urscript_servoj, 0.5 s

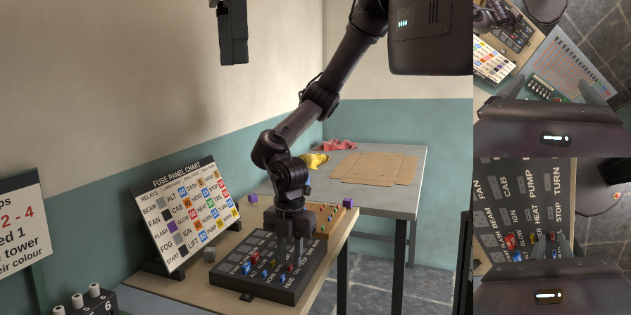R joints 23 27 -58 84 -67 -54 65, 359 -100 61, 0 0 -100, -80 61 -1, 26. L joints 132 23 -121 95 -75 37 156, 499 116 515, 0 0 -100, 0 100 0, 110. Torso joints 927. Base. Camera 578 645 498, -14 -96 -24, -99 16 -5
servoj([0.4014, 0.4661, -1.0205, 1.4701, -1.1652, -0.9396, 1.1408]) # right
rq_move(195) # right
servoj([2.3123, 0.3992, -2.1056, 1.6546, -1.3143, 0.6509, 2.7253]) # left
rq_move(0) # left
set_torso([0.927])
set_base([0.000, 0.000, 0.0000])

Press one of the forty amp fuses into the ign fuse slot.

servoj([0.3380, 0.7042, -0.9733, 1.6469, -1.1621, -0.8414, 1.1200]) # right
servoj([2.3110, 0.3995, -2.1055, 1.6557, -1.3131, 0.6493, 2.7268]) # left
set_base([0.000, 0.000, 0.0001])
